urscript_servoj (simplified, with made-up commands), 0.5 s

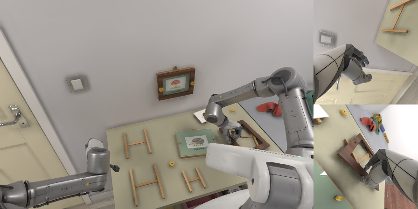R joints 97 51 -124 89 -88 88 -52, 539 -348 25, -34 -8 -94, 10 -99 5, 8, tips 16 33 134, 19 66 135, 7 47 71, -11 45 62. L joints 79 85 -107 136 12 -71 72, 581 372 128, 27 52 -81, -95 27 -14, 34, tips 14 -26 134, 25 -75 135, 7 -76 135, -11 -43 71. Torso joints 655. Base. Camera -47 205 898, 74 -18 -65, -27 -96 -4
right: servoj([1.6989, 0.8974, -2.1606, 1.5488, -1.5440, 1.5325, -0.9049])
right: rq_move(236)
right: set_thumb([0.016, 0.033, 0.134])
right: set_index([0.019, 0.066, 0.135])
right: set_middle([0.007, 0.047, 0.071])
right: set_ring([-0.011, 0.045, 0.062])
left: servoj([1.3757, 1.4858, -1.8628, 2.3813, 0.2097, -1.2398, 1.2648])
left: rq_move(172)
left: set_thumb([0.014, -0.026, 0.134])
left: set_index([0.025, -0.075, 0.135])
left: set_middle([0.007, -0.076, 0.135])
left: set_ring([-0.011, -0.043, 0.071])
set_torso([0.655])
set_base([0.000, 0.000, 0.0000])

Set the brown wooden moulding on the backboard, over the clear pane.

right: servoj([1.7344, 0.9227, -2.1537, 1.5708, -1.5340, 1.5584, -0.9207])
right: rq_move(255)
right: set_thumb([0.020, 0.062, 0.123])
right: set_index([0.022, 0.037, 0.122])
right: set_middle([0.007, 0.048, 0.068])
right: set_ring([-0.011, 0.046, 0.061])
left: set_middle([0.007, -0.075, 0.135])
left: set_ring([-0.011, -0.043, 0.072])
set_base([0.000, 0.000, -0.0003])
